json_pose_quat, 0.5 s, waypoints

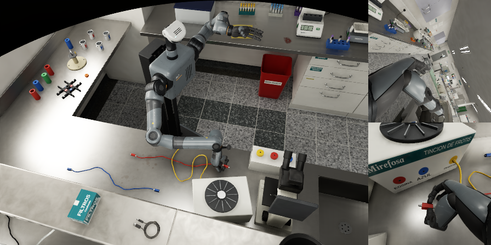R 614 -286 63, 51 29 -81, -13 -90 -41, 3, tips 16 31 107, 25 57 109, 6 45 63, -14 43 56. L 415 313 543, 88 -45 17, -48 -85 24, 96, tips 17 13 122, 29 -106 123, 6 -107 125, -18 -107 121. Base. Camera 889 -934 1520, -38 44 -82, 81 58 -7
{"right": {"position": [0.614, -0.286, 0.063], "rotation": [0.185, -0.944, 0.116, -0.247], "gripper": 0.003, "thumb": [0.016, 0.031, 0.107], "index": [0.025, 0.057, 0.109], "middle": [0.006, 0.045, 0.063], "ring": [-0.014, 0.043, 0.056]}, "left": {"position": [0.415, 0.313, 0.543], "rotation": [0.267, 0.639, -0.073, 0.718], "gripper": 0.096, "thumb": [0.017, 0.013, 0.122], "index": [0.029, -0.106, 0.123], "middle": [0.006, -0.107, 0.125], "ring": [-0.018, -0.107, 0.121]}, "base": [0.000, 0.000, 0.000]}

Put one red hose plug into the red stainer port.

{"right": {"position": [0.635, -0.280, 0.073], "rotation": [0.224, -0.893, 0.293, -0.256], "gripper": 0.000, "thumb": [0.020, 0.039, 0.104], "index": [0.024, 0.049, 0.105], "ring": [-0.013, 0.042, 0.057]}, "left": {"position": [0.414, 0.313, 0.543]}}
